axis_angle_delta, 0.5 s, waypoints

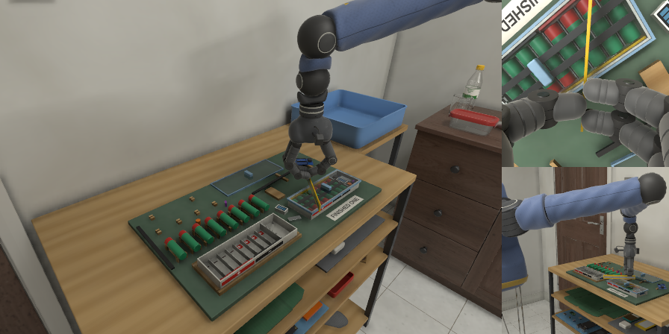R 693 -320 74, -4 -3 -100, 67 74 -5, 0, tips 0 -11 159, 15 7 160, -15 7 160. Base. Camera 288 308 520, 61 -61 -50, -70 -71 1

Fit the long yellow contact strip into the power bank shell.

position: -0.4 8.7 0.1; rotation: -0.04 0.04 1.00 39.5; thumb: 0.0 0.8 -0.6; index: 0.0 -0.7 -0.4; middle: 0.0 -0.7 -0.4
base: 0.0 0.0 0.0
